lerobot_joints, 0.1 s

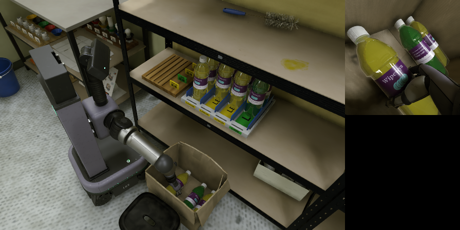R joints 63 73 46 101 28 43 -29, 253 -366 39, -7 30 -95, 22 -93 -31, 67, tips 13 1 106, 18 83 106, 4 80 105, -11 81 102. Torso joints 196. Base. Camera -167 -947 1521, 39 55 -74, 82 -58 0
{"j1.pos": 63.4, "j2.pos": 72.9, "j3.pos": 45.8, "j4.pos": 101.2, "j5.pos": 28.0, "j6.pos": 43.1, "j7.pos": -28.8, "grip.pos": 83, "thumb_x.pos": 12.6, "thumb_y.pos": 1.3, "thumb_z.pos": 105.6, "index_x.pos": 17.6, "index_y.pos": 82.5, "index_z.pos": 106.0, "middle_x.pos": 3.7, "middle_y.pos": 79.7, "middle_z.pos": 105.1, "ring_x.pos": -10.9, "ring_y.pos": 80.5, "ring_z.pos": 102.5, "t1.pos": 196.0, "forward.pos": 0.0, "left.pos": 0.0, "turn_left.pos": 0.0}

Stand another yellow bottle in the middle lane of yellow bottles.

{"j1.pos": 63.6, "j2.pos": 73.2, "j3.pos": 45.8, "j4.pos": 101.5, "j5.pos": 28.1, "j6.pos": 43.3, "j7.pos": -29.0, "grip.pos": 60, "thumb_x.pos": 13.9, "thumb_y.pos": 29.5, "thumb_z.pos": 104.9, "index_x.pos": 16.6, "index_y.pos": 66.5, "index_z.pos": 108.0, "middle_x.pos": 3.7, "middle_y.pos": 74.2, "middle_z.pos": 105.2, "ring_x.pos": -9.9, "ring_y.pos": 75.8, "ring_z.pos": 102.3, "t1.pos": 195.9, "forward.pos": 0.0, "left.pos": 0.0, "turn_left.pos": 0.0}
